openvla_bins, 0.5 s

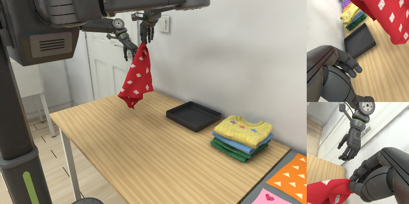R -40 -277 997, -3 82 57, -25 -56 79, 0, tips 14 38 102, 18 49 106, 4 49 106, -11 42 102, -23 44 92. L -131 -239 1242, 1 91 42, -79 -25 57, 42, tips 13 -12 104, 18 -67 105, 3 -67 105, -11 -67 102, -23 -69 92. Base. Camera 1311, -1 -91 -42

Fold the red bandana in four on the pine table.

129 128 129 127 128 129 0 128 128 128 128 128 128 128 128 128 128 128 128 128 128 128 129 128 129 127 128 128 135 128 128 128 128 128 128 128 128 128 128 128 128 128 128 128 130 128 128
